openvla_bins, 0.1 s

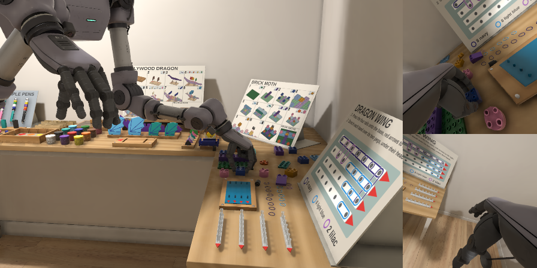R -198 -31 561, 1 97 24, 88 11 -46, 96, tips 15 -12 123, 26 105 124, 5 106 125, -16 106 122, -40 102 103. L 134 118 1131, 1 97 24, -99 -2 14, 25, tips 14 -27 124, 22 -67 125, 5 -67 125, -11 -40 62, -27 -38 56. Base. Camera 414, -1 -97 -25

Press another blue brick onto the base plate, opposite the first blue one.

128 128 128 128 128 128 255 128 128 128 128 128 128 128 128 128 128 128 128 128 128 128 128 128 128 128 128 128 28 128 128 128 128 128 128 128 128 128 128 128 127 128 128 128 128 128 128
